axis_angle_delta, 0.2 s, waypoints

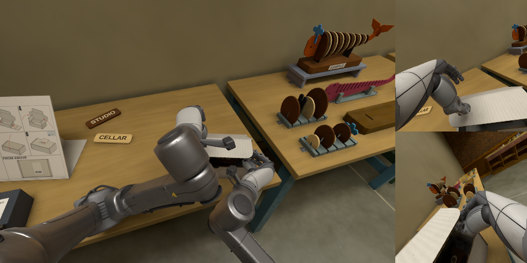R 551 -110 115, 91 21 -36, 25 -97 7, 0, tips 17 39 134, 25 55 136, 6 55 134, -11 56 131. L 528 53 228, 43 -18 -88, -88 -32 -37, 62, tips 12 -11 134, 26 -90 135, 7 -90 135, -11 -44 71. Base. Head 8 46. Camera 133 12 639, 69 10 -72, 14 -99 0

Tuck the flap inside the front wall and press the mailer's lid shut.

right position: 0.0 0.0 -0.1; rotation: -0.31 0.40 0.86 1.0; thumb: -0.1 1.0 -0.3; index: -0.1 -0.9 -0.4; middle: 0.0 -0.2 -0.1; ring: 0.0 0.0 0.0
left position: 1.2 -4.7 -1.9; rotation: 0.75 0.40 -0.53 16.7; gripper: 6.3; thumb: 0.0 0.0 0.0; index: 0.0 0.0 0.0; middle: 0.0 0.0 0.0; ring: 0.0 0.0 -0.1
base: 0.0 -0.1 0.0
